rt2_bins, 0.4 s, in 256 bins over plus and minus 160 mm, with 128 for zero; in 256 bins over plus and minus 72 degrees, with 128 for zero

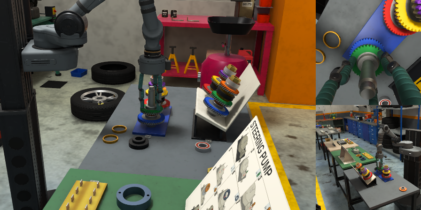R 444 -174 67, 0 0 -100, 45 89 0, 61. Base. Camera 216 -1430 583, 18 91 -38, 98 -19 2

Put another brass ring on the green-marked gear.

0 127 128 129 128 128 128 134 128 128 128
